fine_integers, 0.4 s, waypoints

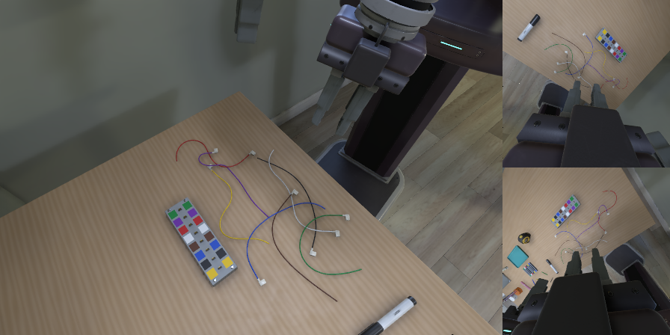R 511 -160 1166, 27 2 -96, -63 -75 -19, 23. L 546 25 1133, 25 -9 -96, 30 -94 16, 23. Camera 811 126 1423, -40 -37 -84, -67 74 -1
51063,-16021,116622,-28116,10575,-3729,2307,54569,2493,113337,29526,4793,3585,2324

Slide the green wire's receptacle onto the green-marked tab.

51074,-15980,106363,-28116,10577,-3721,2307,54597,2469,103158,29528,4794,3584,2324
